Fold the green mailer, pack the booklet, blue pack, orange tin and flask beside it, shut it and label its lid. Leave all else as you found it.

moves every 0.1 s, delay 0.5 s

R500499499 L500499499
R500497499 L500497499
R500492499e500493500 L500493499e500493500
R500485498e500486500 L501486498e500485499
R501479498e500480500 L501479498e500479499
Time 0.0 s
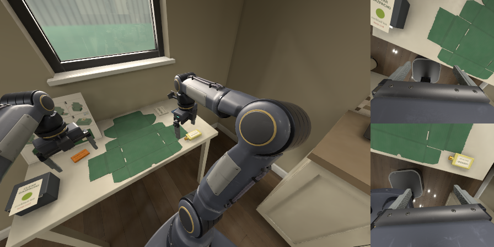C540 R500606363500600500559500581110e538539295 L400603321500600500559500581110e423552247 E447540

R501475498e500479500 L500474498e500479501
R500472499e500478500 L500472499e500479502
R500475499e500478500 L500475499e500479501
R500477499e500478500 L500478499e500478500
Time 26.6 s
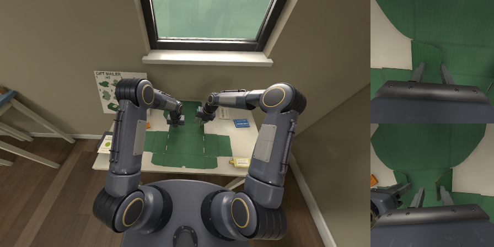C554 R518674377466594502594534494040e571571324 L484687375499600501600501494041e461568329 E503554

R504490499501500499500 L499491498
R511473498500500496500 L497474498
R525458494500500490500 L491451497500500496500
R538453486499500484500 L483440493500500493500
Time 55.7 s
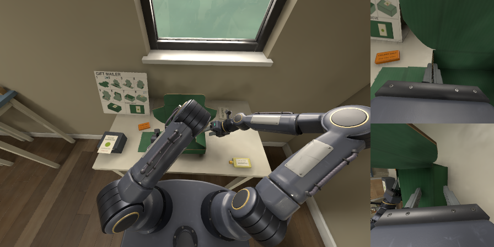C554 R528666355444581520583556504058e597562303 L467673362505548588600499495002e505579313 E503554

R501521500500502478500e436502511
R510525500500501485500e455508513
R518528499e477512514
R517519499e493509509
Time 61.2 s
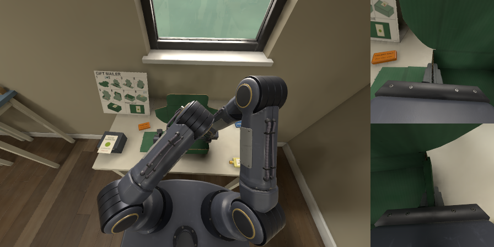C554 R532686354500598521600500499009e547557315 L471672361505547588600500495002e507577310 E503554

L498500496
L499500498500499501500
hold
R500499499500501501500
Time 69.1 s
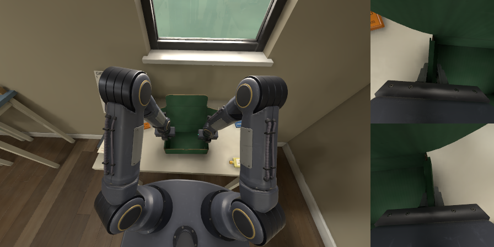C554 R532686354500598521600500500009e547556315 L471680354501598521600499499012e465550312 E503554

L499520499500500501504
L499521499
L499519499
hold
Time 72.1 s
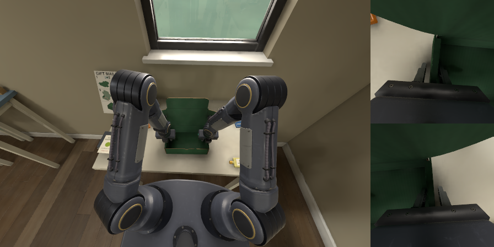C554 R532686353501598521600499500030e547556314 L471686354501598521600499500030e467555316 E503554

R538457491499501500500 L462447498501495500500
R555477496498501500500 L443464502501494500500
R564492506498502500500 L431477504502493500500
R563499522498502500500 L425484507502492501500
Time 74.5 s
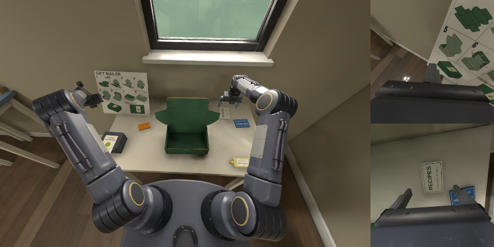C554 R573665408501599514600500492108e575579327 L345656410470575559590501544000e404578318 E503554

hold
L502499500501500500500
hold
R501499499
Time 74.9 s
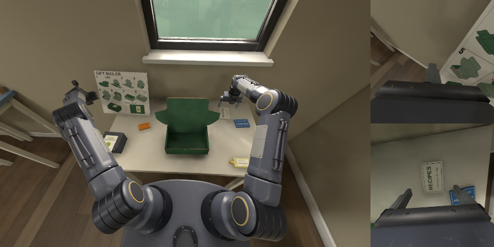C554 R573665408501599514600500492108e575579326 L336658417468571562589500546000e401590322 E503554

L501498499
hold
R501499499
hold
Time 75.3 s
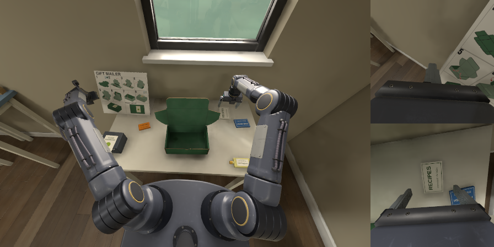C554 R573665408501599514600500492108e575579327 L337658417468571563589500546000e401590322 E503554

hold
L500506503502500502500
L498516509505500503500
L496526514508501504500
L495528516510501505500
L500525513508502504500
L509518509503503502500
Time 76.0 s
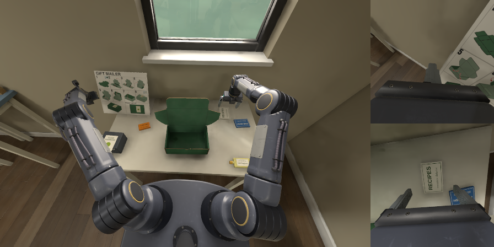C554 R573665408501599514600500492108e575579327 L336658418467570563589500546000e401591322 E503554

L518508504499505500500
L525503499496506499500
L530502497494506498500
L530502499493506497500
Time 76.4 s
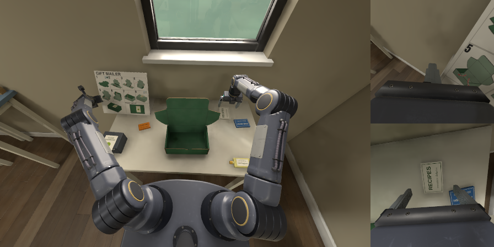C554 R573665408501599514600500492108e575579326 L335670424465561571589500545000e398604323 E503554

L531502498493506497500
L531502498493506497500
L533502498493507497500
L530501499493507497500
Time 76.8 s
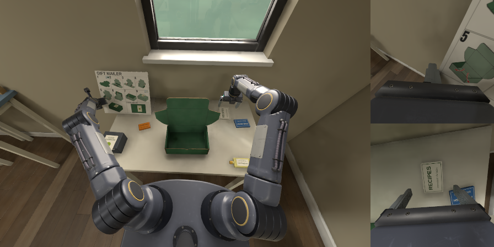C554 R573665409501599514600500492108e575579327 L343672425470564571592501538000e399601323 E503554

L532502499493507497500
L531501498493506497500
L525494493490506497500
L513482484486505496500e513487504
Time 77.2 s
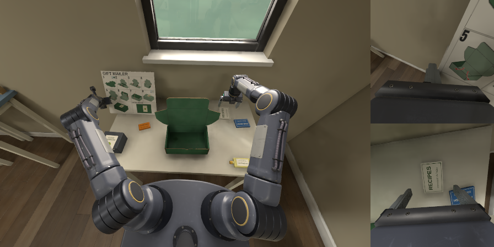C554 R573665409501599514600500492108e575579327 L353673424478571567595501530000e402596324 E503554

L500471479485504497500
L497470477485503497500
L497478482488502498500
L499489490
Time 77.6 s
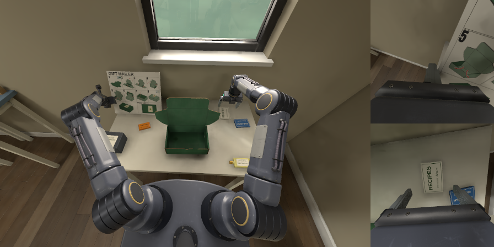C554 R573665409501599514600500492108e575579327 L364673423487578561598500521000e405591325 E503554

hold
hold
R501502500 L503498497500501500500
R501516505 L516496490497510502500
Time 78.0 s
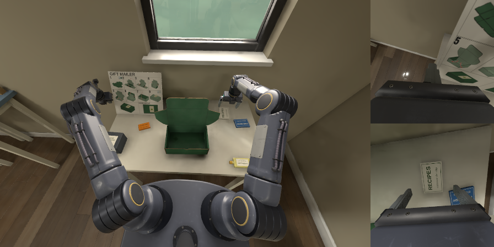C554 R573665408501599514600500492108e575579327 L364662416492589545599500517000e408587325 E503554

R501531510 L532492482494520504500
R501539510 L549489472491531506500
R501536507 L559488465489538507500
R501532502 L564488461488541507500
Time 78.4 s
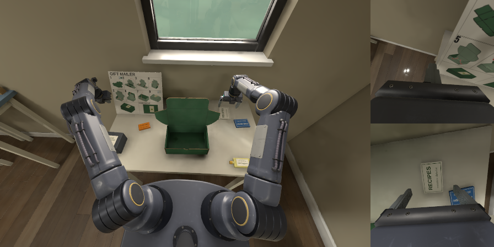C554 R573665409501599514600500492108e575579327 L364662415493590543599500516000e408586325 E503554

R500528500 L567490460487542507540
R501517499 L568493460486543508540
R500506499 L567496461486543508540
L567501460486543508540
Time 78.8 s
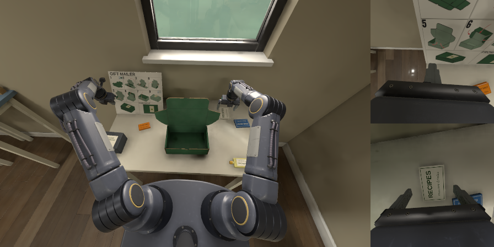C554 R573679412501599514600500492108e573591332 L381659405501594534597507477000e413572320 E503554

L560507463488539507540
L543519474491528505540
R500499499500500500467 L519528488496513502540
L505523496498504500540
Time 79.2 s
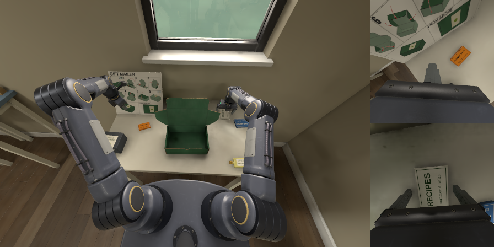C554 R573687413501599514600500492108e573596333 L408656390505599514566507425000e421559315 E503554

L500508499500500500540
L500499499500499500540
L500499499500500500527
L500499499500500500500
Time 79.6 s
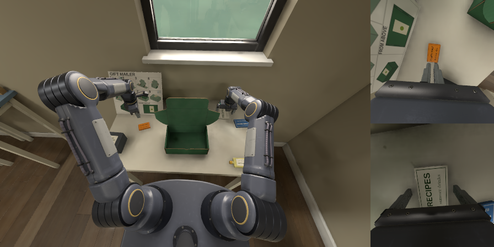C554 R573687413501599514600500492108e573596333 L426663380500600500531500405022e427557316 E503554

hold
L500499499
R500499499500500500495
hold
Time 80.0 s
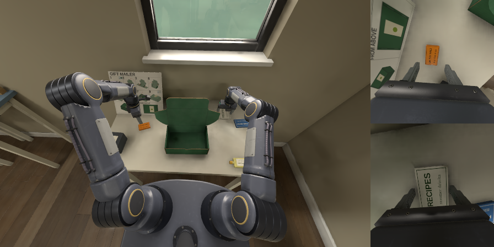C554 R573687413501599514600500492079e573596333 L426665380500600500531500405078e427558317 E503554

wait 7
R500499498
hold
hold
hold
R500482499
R500464499e503483495
R500444499
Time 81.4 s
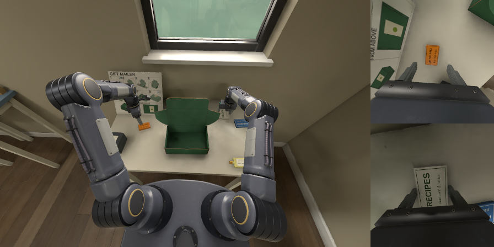C554 R573687413501599514600500492079e573596333 L426665379500600500531500405078e427558317 E503554

R500438495
R500441481500499500500
R501453463
R503473446
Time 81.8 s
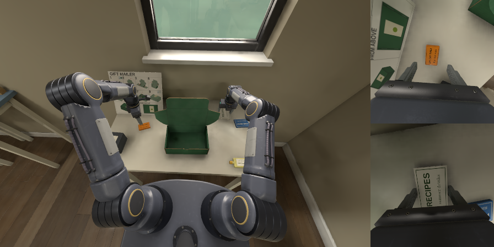C554 R573681413501599514600500492079e573591332 L426665379500600500531500405078e427558317 E503554

R503488436500499500500
R502498430
R501499428499499500500
R496500428499499500500
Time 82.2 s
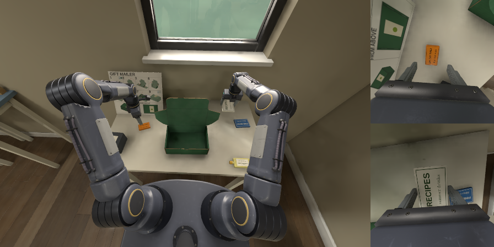C554 R573657403501599514600500492079e576573323 L426665379500600500531500405078e427558317 E503554

R489499430
R477499435499499500500
R464500441499499500500
R450500454499498500500e486487483
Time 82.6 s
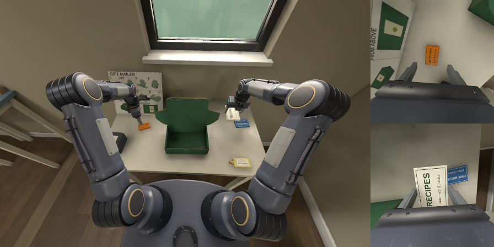C554 R574655379501599515600500494079e581554305 L426665380500600500531500405078e427558317 E503554

R440500468
R433499481
R430500489500499501500
R429500495
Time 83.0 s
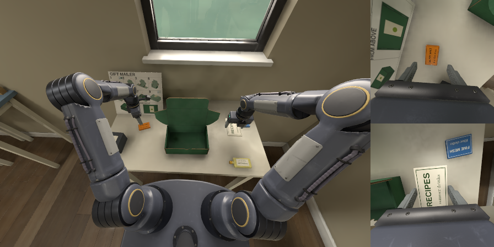C554 R566655353501599514600500495079e579543290 L426665380500600500531500405078e427559318 E503554

R430499499500499500500
R430499503500499500500
R429500507500498501500
R432502511
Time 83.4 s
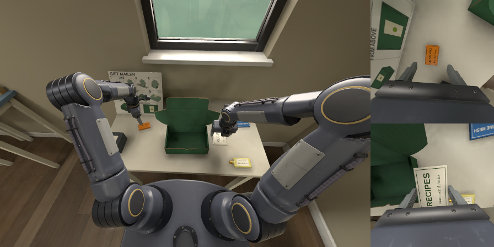C554 R540655343501599514600499496079e569540290 L426665380500600500531500405078e427559317 E503554

R434507513
R451525513
R468546512501499500500e463532530
R486557508
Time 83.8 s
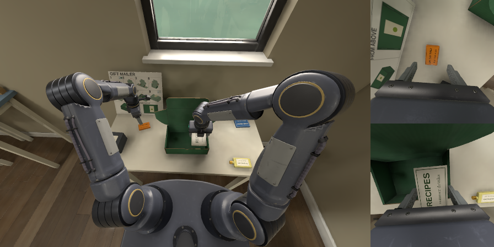C554 R512655344501599514600499498079e553543298 L426665380500600500531500405078e428558317 E503554

R496557504
R502544501
R502532499500500501513
R502516499
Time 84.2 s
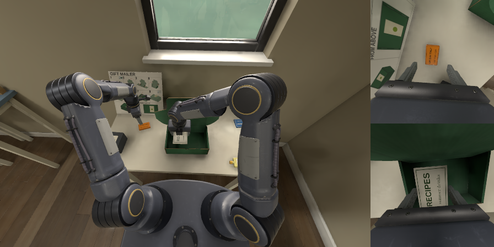C554 R490665349501599514600499499079e535552308 L426665380500600500531500405078e428558317 E503554

hold
hold
hold
hold
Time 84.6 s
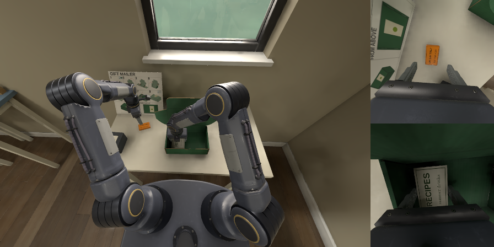C554 R488685350500599514600500499079e526563316 L426665380500600500531500405078e428558317 E503554

hold
hold
hold
hold
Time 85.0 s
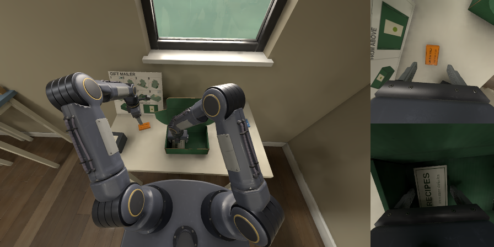C554 R489686350500599514600500499092e526564316 L426665380500600500531500405078e428558317 E503554

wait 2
R501483499
R501464498
R501443495
R505435493500501500500
R523444494500508500500
R545461496499515501500
R564479498498521501500
R573491499497524502500e543488486
